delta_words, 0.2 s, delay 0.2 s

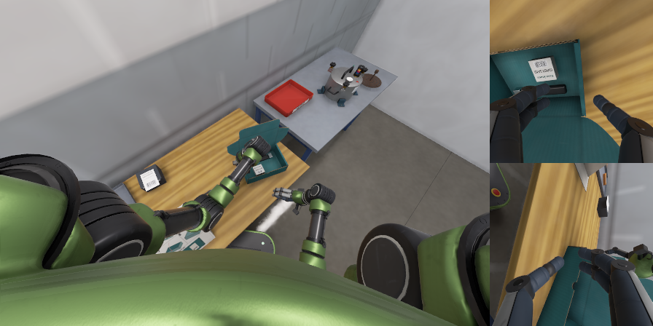R 165 831 247, -82 50 28, -47 -87 16, 21, tips 0 -20 146, 12 18 147, -12 18 147. L 6 825 422, 5 98 18, -99 8 -12, 65, tips 0 42 145, 12 -40 146, -12 -40 147. Base. Camera 952, 0 89 46, 100 0 0

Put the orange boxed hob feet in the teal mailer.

R right 0i500499500m500500500 L left 115 up 14 near 22 tipnear 11 cw 11 tipleft 10 close 1t500500500i500500500m500500500 B500500500
